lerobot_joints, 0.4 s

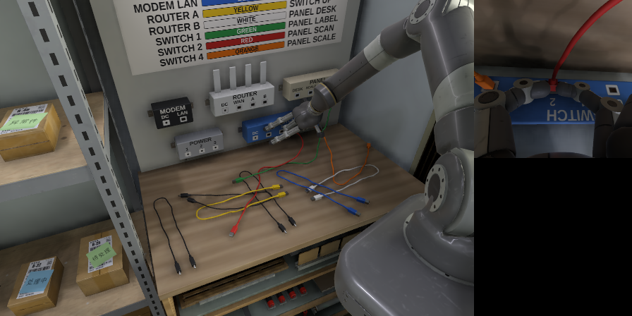R joints 50 62 29 86 -53 8 -76, 746 -331 77, 58 -7 -81, 17 98 4, 7, tips 0 -16 157, 30 126 156, 0 14 160, -30 128 154. Torso joints 884. Base. Camera 2 438 711, 68 -44 -59, -56 -82 -4
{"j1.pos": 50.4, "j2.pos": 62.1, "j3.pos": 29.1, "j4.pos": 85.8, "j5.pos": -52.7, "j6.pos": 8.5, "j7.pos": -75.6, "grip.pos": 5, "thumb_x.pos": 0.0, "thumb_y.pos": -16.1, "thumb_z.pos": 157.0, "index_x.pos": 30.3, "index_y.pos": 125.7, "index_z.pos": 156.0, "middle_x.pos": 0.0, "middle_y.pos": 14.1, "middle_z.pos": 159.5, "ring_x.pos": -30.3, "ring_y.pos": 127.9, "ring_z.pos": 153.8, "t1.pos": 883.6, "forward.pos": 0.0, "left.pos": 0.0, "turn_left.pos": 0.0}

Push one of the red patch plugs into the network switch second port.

{"j1.pos": 49.1, "j2.pos": 62.6, "j3.pos": 28.3, "j4.pos": 84.3, "j5.pos": -52.3, "j6.pos": 9.1, "j7.pos": -74.7, "grip.pos": 0, "thumb_x.pos": 0.0, "thumb_y.pos": 2.1, "thumb_z.pos": 145.0, "index_x.pos": 30.3, "index_y.pos": 126.0, "index_z.pos": 155.7, "middle_x.pos": 0.0, "middle_y.pos": -17.1, "middle_z.pos": 137.1, "ring_x.pos": -30.3, "ring_y.pos": 119.0, "ring_z.pos": 161.6, "t1.pos": 883.6, "forward.pos": 0.2, "left.pos": 0.0, "turn_left.pos": 0.0}
